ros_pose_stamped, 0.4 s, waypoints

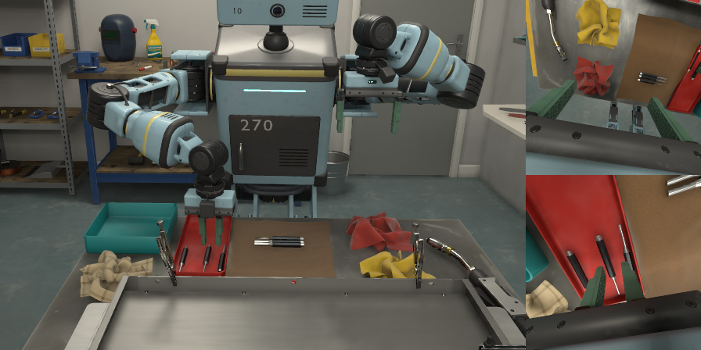R 490 -141 57, 0 0 -100, 6 100 0, 25. L 450 210 329, 0 0 -100, 0 -100 0, 110. Base. Camera 1607 13 659, -93 -3 -36, -3 100 1
right_pose: {position: {x: 0.4900, y: -0.1414, z: 0.0569}, orientation: {x: 0.028, y: 1.000, z: 0.000, w: 0.001}}
right_gripper: {position: 0.0246}
left_pose: {position: {x: 0.4495, y: 0.2104, z: 0.3290}, orientation: {x: -1.000, y: 0.000, z: -0.001, w: 0.002}}
left_gripper: {position: 0.1100}
base: {forward: 0.0000, left: 0.0000, turn_left: 0.000}

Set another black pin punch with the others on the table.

right_pose: {position: {x: 0.4893, y: -0.1523, z: 0.0320}, orientation: {x: -0.006, y: 1.000, z: 0.000, w: 0.001}}
left_pose: {position: {x: 0.4500, y: 0.2104, z: 0.3290}, orientation: {x: -1.000, y: 0.000, z: -0.001, w: 0.000}}
base: {forward: -0.0001, left: -0.0001, turn_left: 0.000}
